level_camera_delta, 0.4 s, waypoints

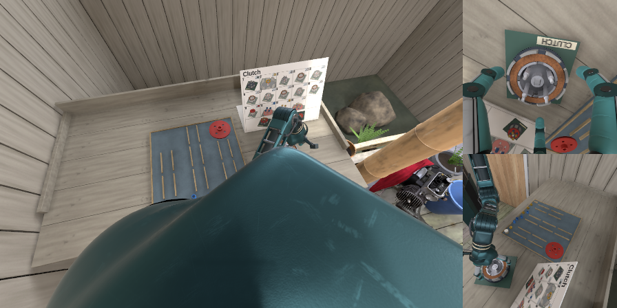R 243 684 385, 0 100 0, -96 0 -27, 133, tips 0 -74 153, 66 38 153, -65 38 153. Base. Head -53 63. Camera 776, 0 89 46, 100 0 0

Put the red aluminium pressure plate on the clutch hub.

R457470502500483501472t500510500i486492500m516491500 B500500500 E501500
